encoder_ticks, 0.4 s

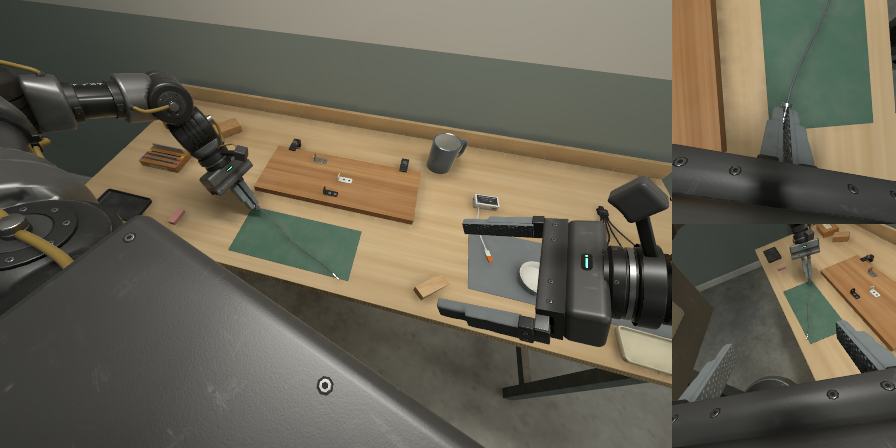R joints 122 34 -125 144 0 -3 -82, 320 -1 299, -9 87 -49, 100 9 -2, 110. L joints 75 83 -94 104 -60 19 -158, 378 470 41, 4 -47 -88, -100 -3 -3, 5. Torso joints 760. Camera 111 40 595, 48 31 -82, 55 -84 0
3437,2441,625,3684,2048,2010,1111,110,2906,2998,977,3233,1363,2265,252,5,760

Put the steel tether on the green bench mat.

3436,2440,626,3683,2048,2010,1112,110,2880,2973,963,3200,1371,2248,240,0,760
